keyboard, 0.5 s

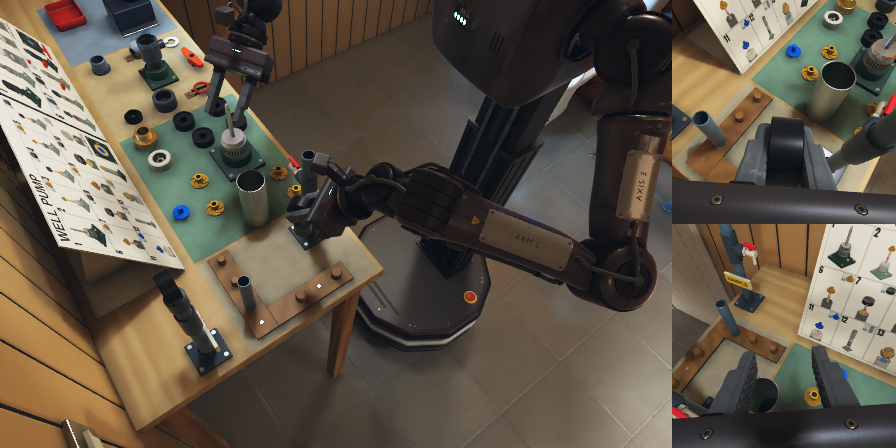R -175 644 627, -30 60 -74, -93 0 38, 46. L -35 698 452, -66 70 28, 38 0 92, 22. Base. Camera 939, 4 85 52, 100 -5 0

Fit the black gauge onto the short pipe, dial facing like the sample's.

L> d5 r97 w57 e20 x22
